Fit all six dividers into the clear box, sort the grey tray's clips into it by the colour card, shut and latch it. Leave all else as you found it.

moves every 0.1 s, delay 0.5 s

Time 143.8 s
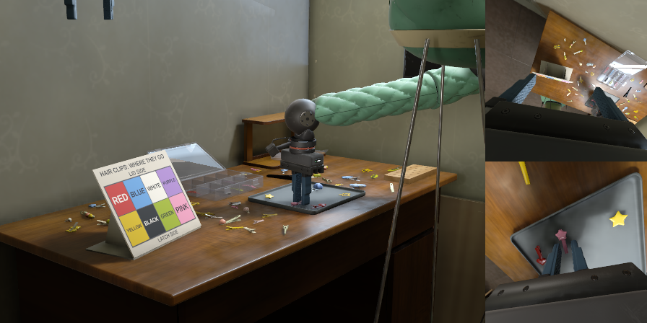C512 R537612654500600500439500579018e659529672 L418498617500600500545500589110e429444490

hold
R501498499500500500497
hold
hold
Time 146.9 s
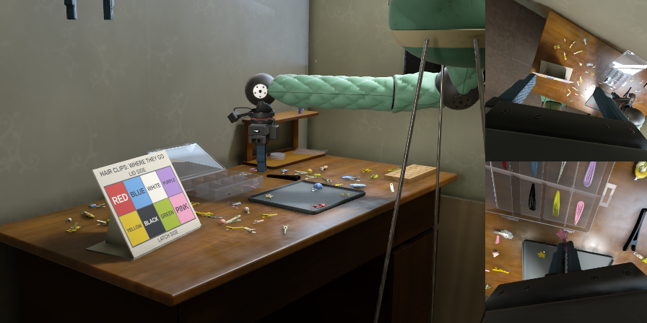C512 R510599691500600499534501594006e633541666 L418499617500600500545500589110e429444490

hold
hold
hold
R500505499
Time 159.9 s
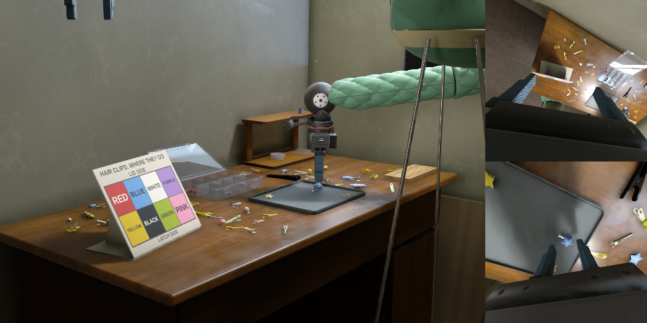C512 R551605688500600500507500600040e674525667 L418499617500600500545500589110e429444490

R499501500500488500500
R499501501500485500500
R499502500501483500500
R499502500501483500500
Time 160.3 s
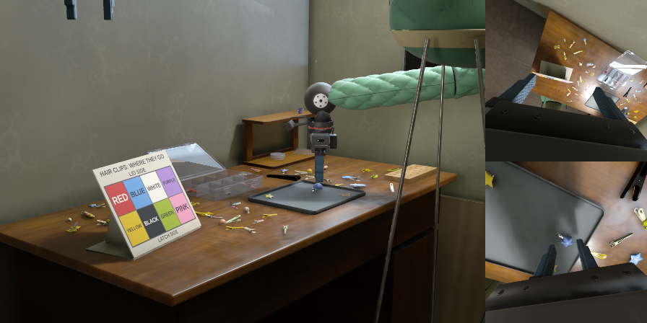C512 R551605688500600500504500600040e674524668 L418498617500600500545500589110e429444490

R499502500500485500500
R499504500500491500500
R500507499500495500500
R500508499
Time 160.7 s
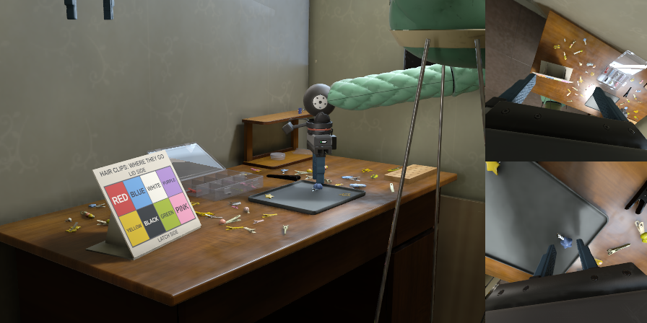C512 R551606688500600500488500599040e673522671 L418498617500600500545500589110e429444490

R500508499
R501505498
hold
hold
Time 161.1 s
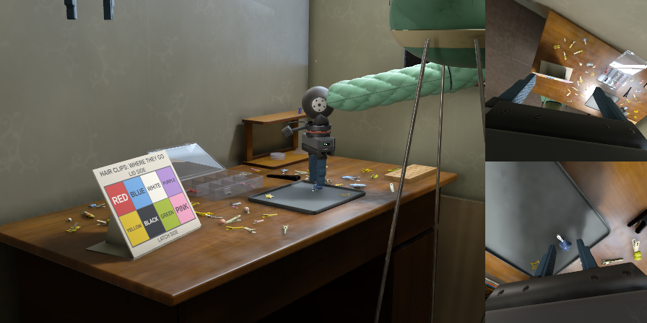C512 R550609689500600500467500594040e671520674 L418498617500600500545500589110e429444490

R501498499500500500497
hold
hold
R500498499500500500497
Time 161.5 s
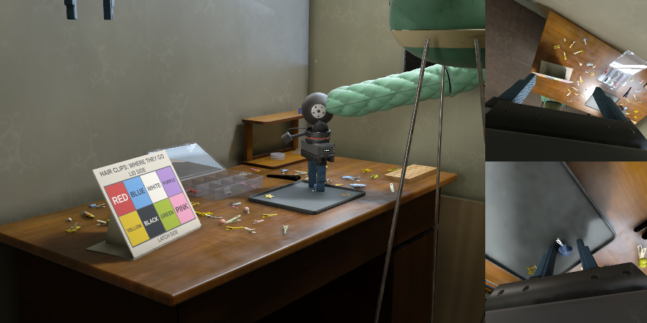C512 R550612689500600500466500594040e671521673 L418498617500600500545500589110e429444489

hold
R500499499500500500497
R501499499
R501498499501500500497
Re495506497
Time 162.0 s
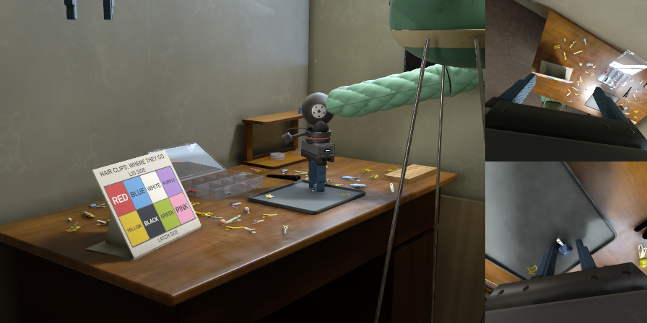C512 R550612688500600500466500594034e671521673 L418498617500600500545500589110e429444489

R501498499500500500497
hold
R500498499500500500497
hold
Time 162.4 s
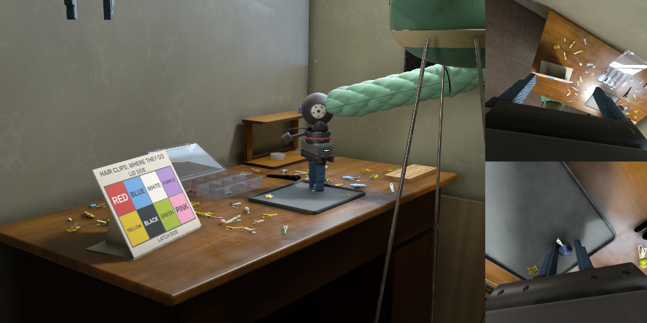C512 R550612689500600500466500594028e671521673 L418498617500600500545500589110e429444490

hold
hold
hold
R501488499
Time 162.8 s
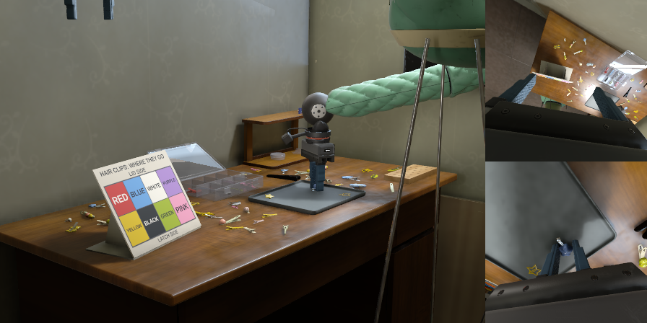C512 R550612689500600500466500594024e671521673 L418498617500600500545500589110e429444489

R499477499
R487470500500498500500
R472471500500496500500
R458481501500495500500
R449492501500494500500
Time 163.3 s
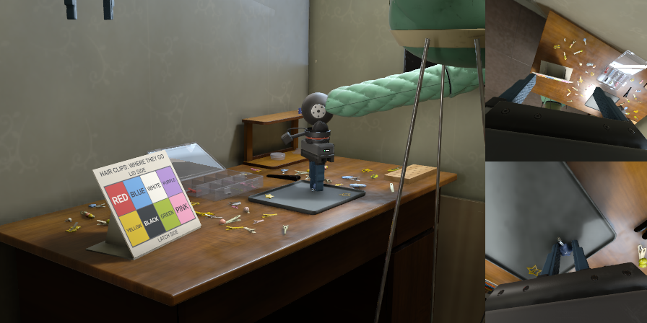C512 R550611688500600500466500594023e671521673 L418499617500600500545500589110e429444489

R444496502500492500500
R444496502500492500500
R446496501500493501500e441521496
R446496501501493501500e440519495
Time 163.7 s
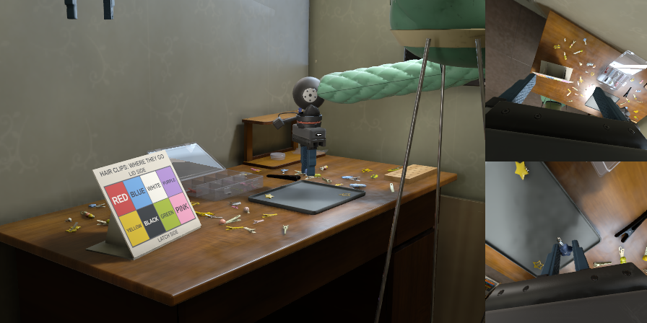C512 R539600689500600500462500592023e663521676 L418498616500600500545500589110e429444489

R445496501501492500500e438514495
R445495502501492500500
R446496502500492501500
R449497502500493501500
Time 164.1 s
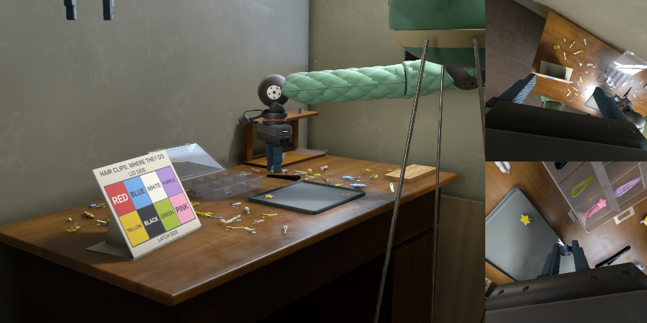C512 R515600690500600499452501588023e641530676 L418499617500600500545500589110e429444490

R456498501500494500500
R466499500501495500500
R479504499
R490508499
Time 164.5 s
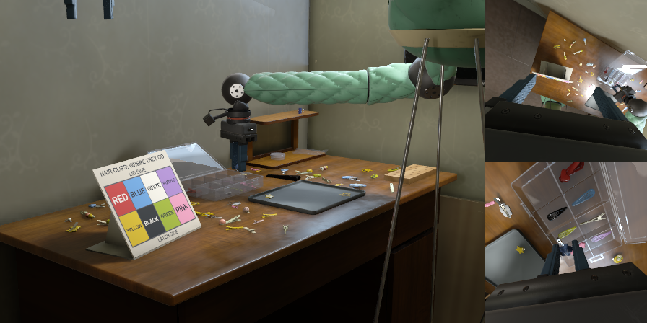C512 R491599692500600500441500581023e617534675 L418499617500600500545500589110e429444489

R497505499
hold
R501499499
hold
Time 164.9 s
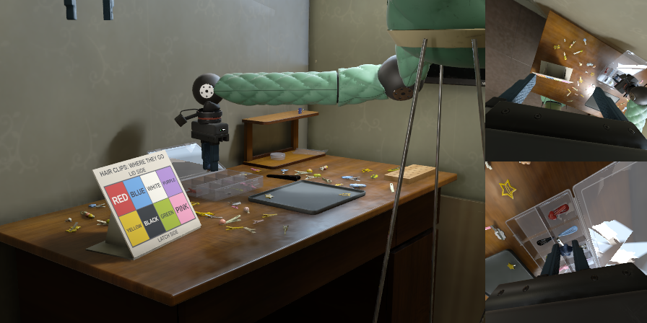C512 R477599692501600500436500577023e604534674 L418499617500600500545500589110e429444489

hold
hold
R501505499
R501512499
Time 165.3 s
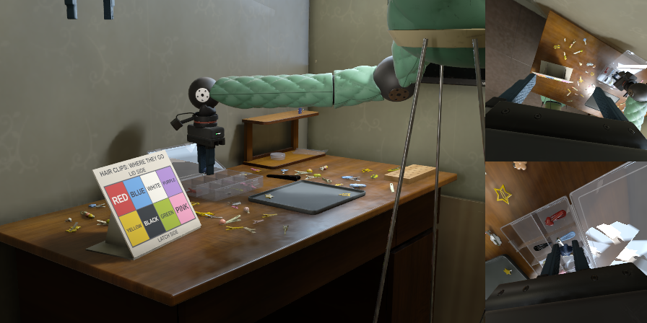C512 R475602692500600500436500577023e600535672 L418498617500600500545500589110e429444489

R501517499
R500517499
R500513499
R500507499500500500505
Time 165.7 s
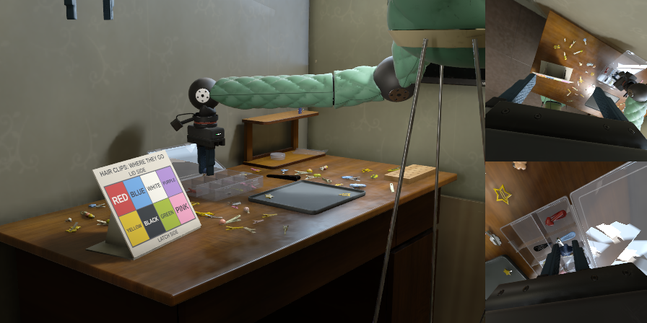C512 R475602692500600500436500577023e600535672 L418499617500600500545500589110e429444489

R501502499
hold
hold
hold
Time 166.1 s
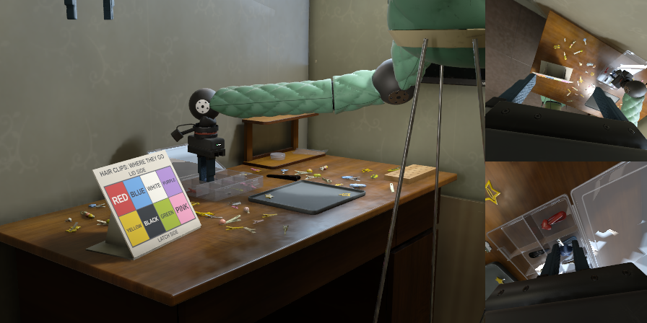C512 R475610692500600500436500577023e599536670 L418499617500600500545500589110e429444489

R500498499
hold
hold
hold
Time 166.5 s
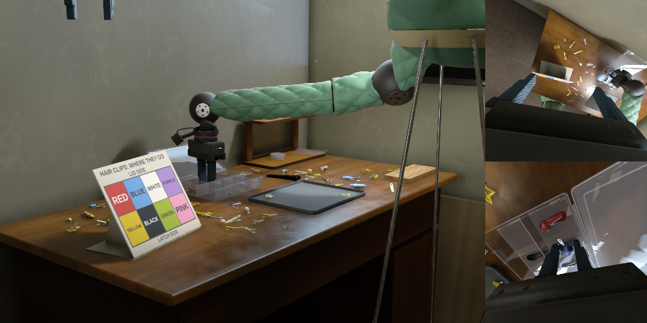C512 R475611692500600500436500577028e599537670 L418498617500600500545500589110e429444489

R500488499
R502476498
R507466497500501500500
R516465496500503500516
R532475493500510500500
R547491489500517500500
R555500487500520500500
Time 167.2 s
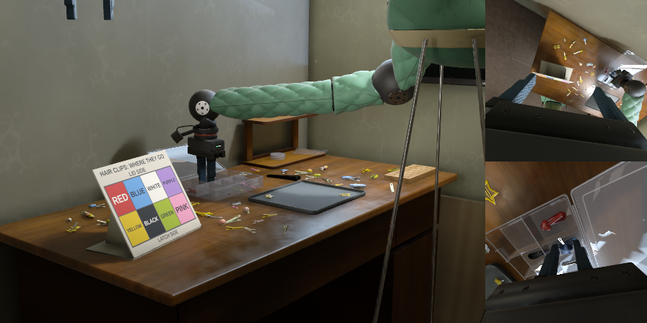C512 R475607692500600500436500577028e600536671 L418499617500600500545500589110e429444489

R554502488500520500500
R553503488500520500500
R553503488500520500500e543506488
R554503487499520500500
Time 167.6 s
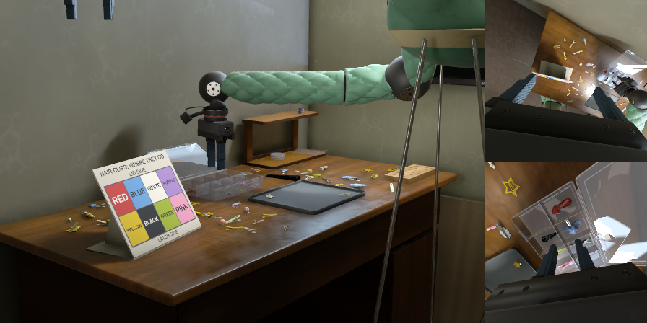C512 R488597690500600500447500585044e614535674 L418499617500600500546500589110e429444489

R553503488499520499500
R553502488500520499500
R553502488500520500500
R553503488500520500500
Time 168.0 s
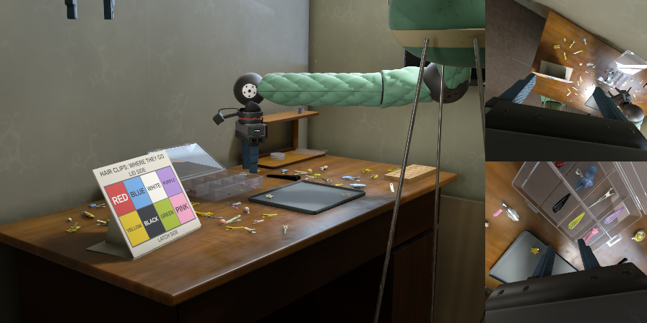C512 R510599685499600501475499597044e637536670 L418498617500600500545500589110e429444489

R552503487500520500500e541498479
R553502487500520499500e542497477
R551502488500519499500e540495477
R545502490500517500500e534495479
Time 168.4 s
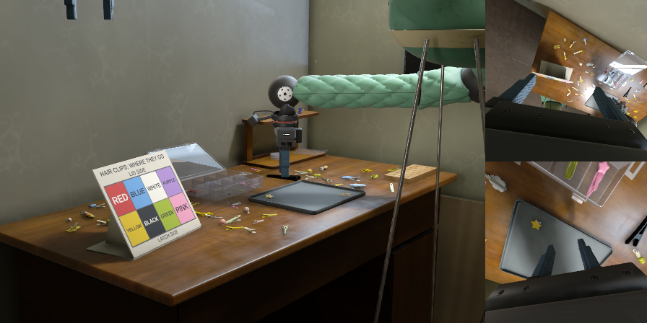C512 R533600680500600500505500600044e659535665 L418498617500600500545500589110e429444490

R537503491500514500500e527497480
R524506494500509499500
R512508497
R505505499500501500500
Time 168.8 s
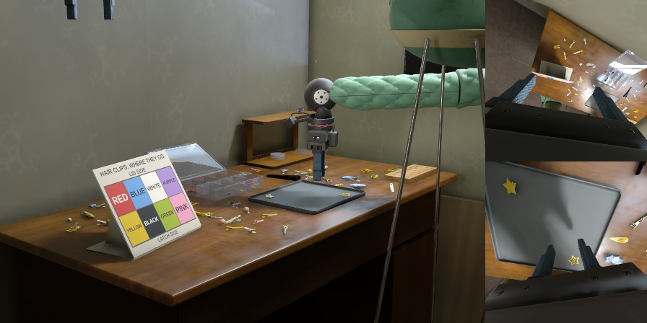C512 R553601676500600500530500595044e675533658 L418498616500600500545500589110e429444490

R502501499
hold
hold
R501504498
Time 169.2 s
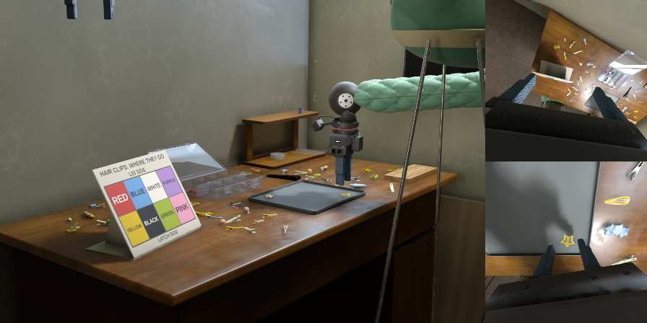C512 R567604673500600500547500588044e689530648 L418498616500600500545500589110e429444490

R500509498
R500512499
R500512499
R500509498
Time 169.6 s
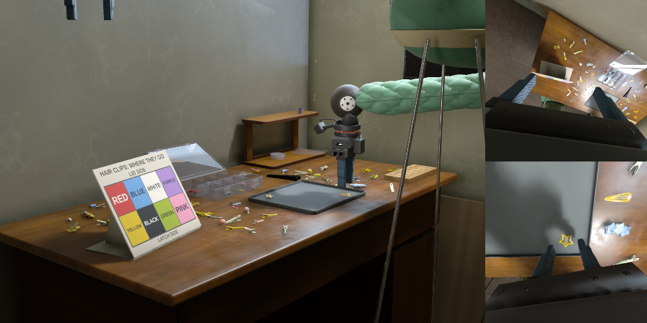C512 R567605673500600500547500588044e690530648 L418499617500600500545500589110e429444490

R501505499
R501501499501500500500
hold
R500499499500500500497
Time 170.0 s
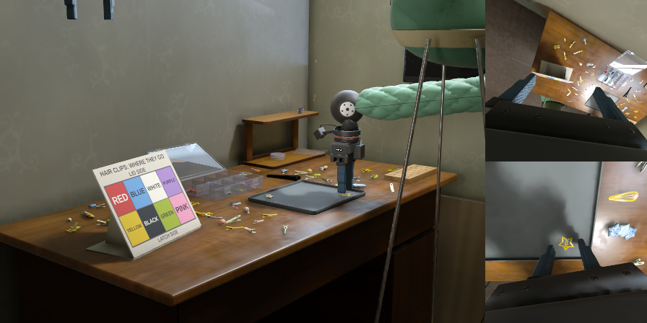C512 R567610673500600500547500588044e689531647 L418498617500600500545500589110e429444490

hold
hold
R500499499500500500497
hold
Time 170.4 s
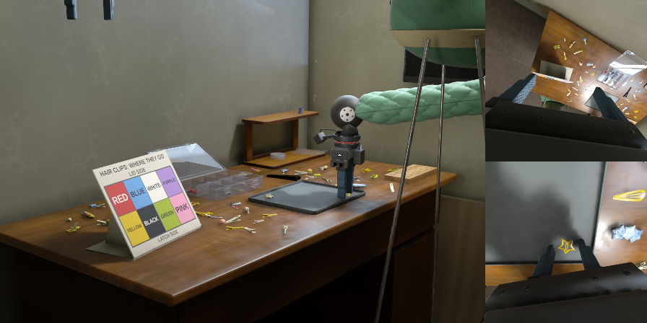C512 R567612672500600500547500588044e689532646 L418498617500600500545500589110e429444490

R501499499500500500497
hold
R501499499501500500497
hold
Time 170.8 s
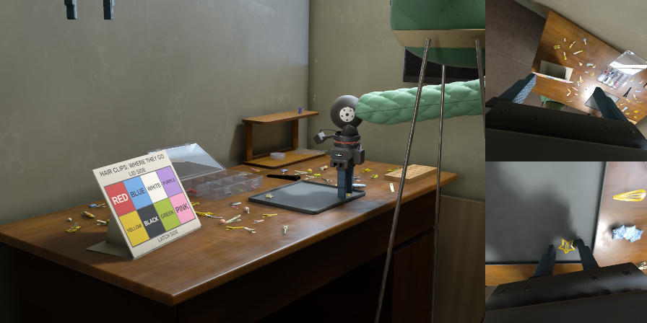C512 R567612672500600500547500588038e688532646 L418498617500600500545500589110e429444490

R500499499500500500497
hold
hold
hold
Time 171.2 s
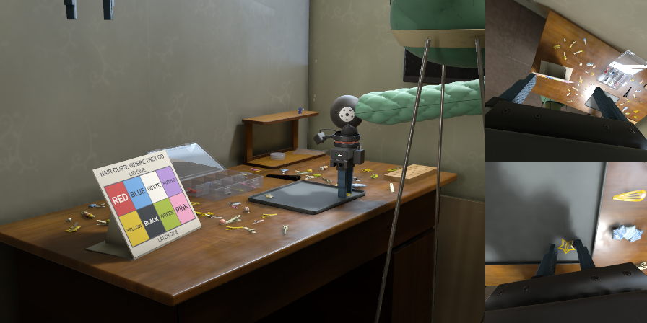C512 R567612673500600500547500588032e689532646 L418499617500600500545500589110e429444490

hold
R500488499
R498477499500499501500
R487471499500495501500
R473473498500490500500
R458481498500482499500
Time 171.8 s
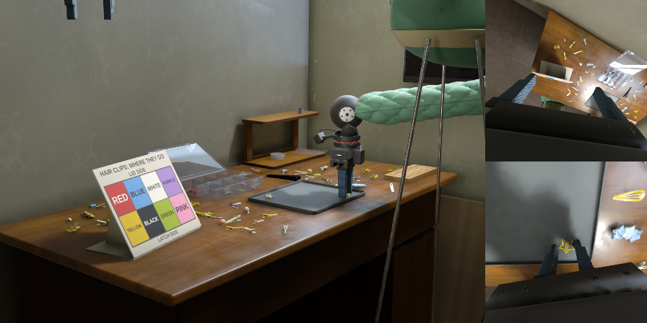C512 R567612673500600500547500588031e688532646 L418498617500600500545500589110e429444490

R449492499500477500500
R444496499500474500500
R446497498500475500500
R446496498500475500500e442513515
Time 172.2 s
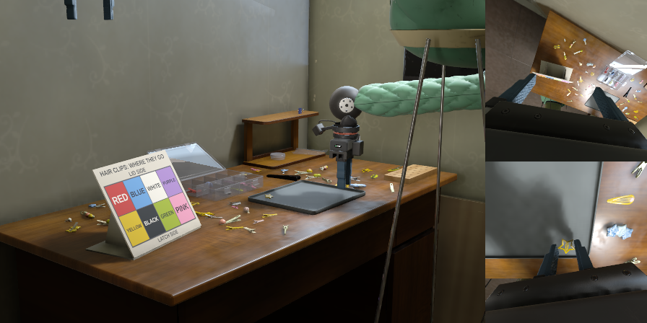C512 R565605673499600500544500590031e688531649 L418498617500600500545500589110e429444490

R445496498500474501500
R446496497500475501500
R444496498500475500500
R444497499500475500500
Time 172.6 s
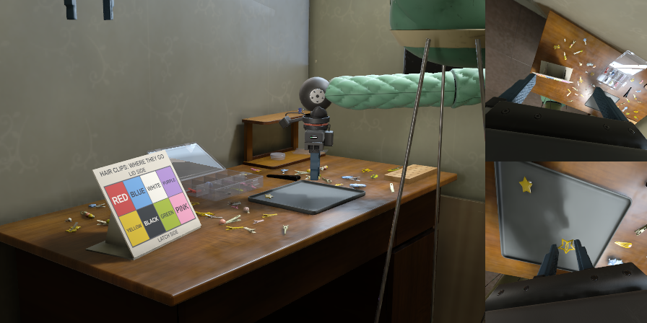C512 R541600672501600500510500600031e664534663 L418499617500600500545500589110e429444490

R444497498500474501500
R447497498500475501500
R448496498500476501500
R457497499500480500500
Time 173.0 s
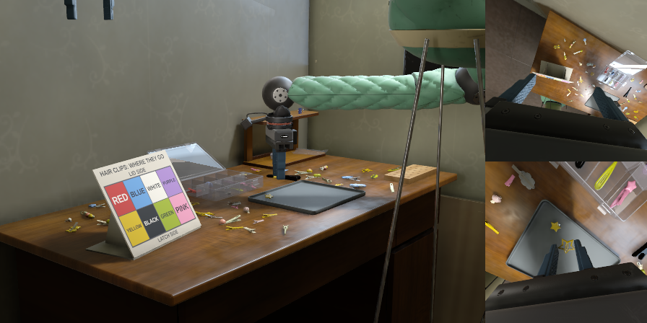C512 R517599672500600500472500596031e641537669 L418498616500600500545500589110e429444490

R465499498500483500500
R479504499501490501500
R490508498
R498506499
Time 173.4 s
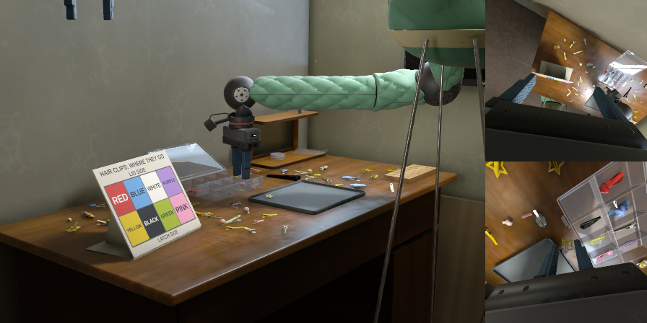C512 R496599672500600500442500581031e623537671 L418499617500600500545500589110e429444490

R500501499500500500500
hold
hold
R501506499
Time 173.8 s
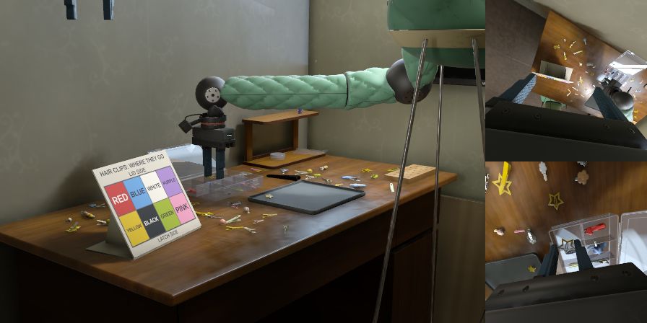C512 R480601672500600500423500564031e607537671 L418499617500600500545500589110e429444490

R501514499
R501518499
R500517499
R501513499
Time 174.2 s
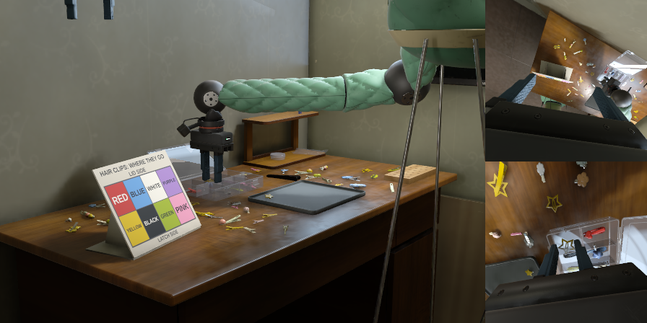C512 R480602672500600500423500564031e607537671 L418498617500600500545500589110e429444489

R501508499500500500505
R501503499
hold
hold
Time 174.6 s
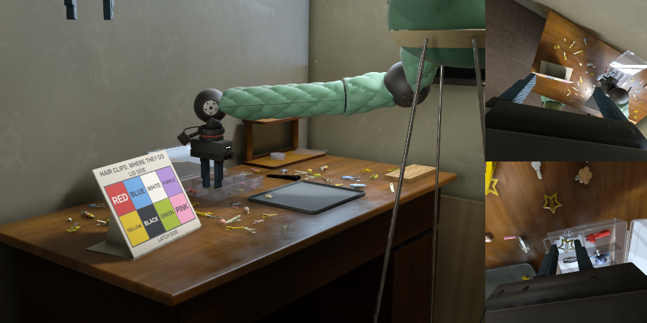C512 R480608672500600500423500564031e606538670 L418499617500600500545500589110e429444490

hold
hold
R500488499
R501476499
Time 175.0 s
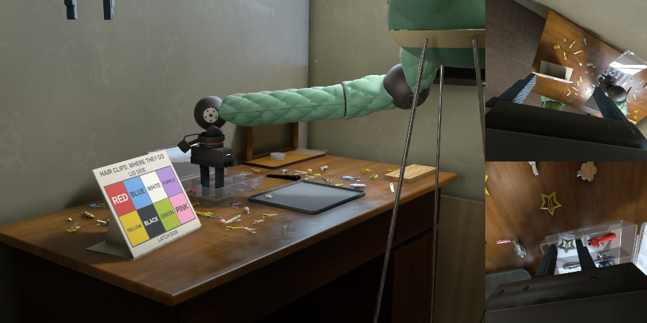C512 R480612672500600500423500564036e606539669 L418498617500600500545500589110e429444490

R506466499500502500500
R513464497500506500500
R523476496500515500500e516504498
R531491495500524500500
R534502494500528500500
R533504494500528500500
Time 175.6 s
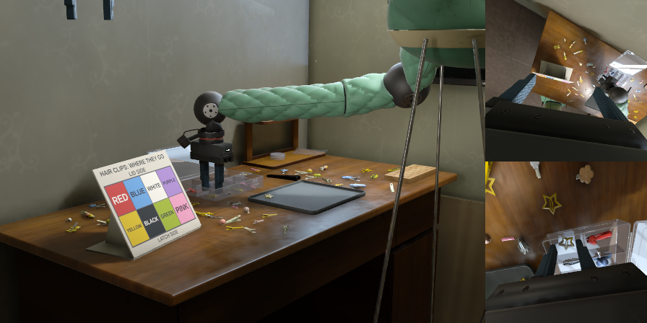C512 R480606672500600500424500564036e607537671 L418499617500600500545500589110e429444490

R534505494500529500500
R533504495500528500500
R533504495500527499500
R533504494500528499500
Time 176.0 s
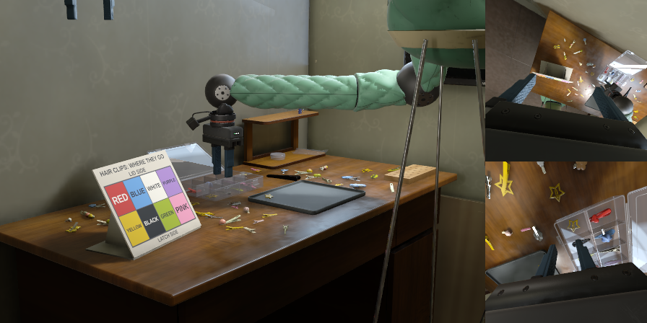C512 R490598670500600500442500582036e619539669 L418498617500600500545500589110e429444489

R529504495500525500500
R523504496501519500500
R515506497501512500500
R509508497500506500500
